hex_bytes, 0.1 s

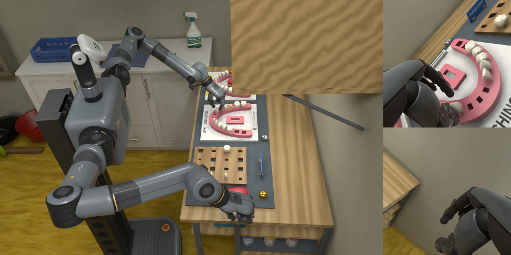R 59 940 581, 0 100 -1, 100 0 1, 13, tips 17 26 123, 25 66 125, 6 44 75, -13 40 67. L 25 1187 1401, 1 100 -3, -88 2 47, 14, tips 17 -24 123, 25 -65 124, 6 -45 65, -13 -42 58. Camera 1270, -7 69 72, 100 9 0

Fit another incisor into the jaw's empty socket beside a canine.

7FF800800800800800DD380080080080080080080080080080080080089A7C477A8027FE7BCCF680080080080080080080080281A80180C813
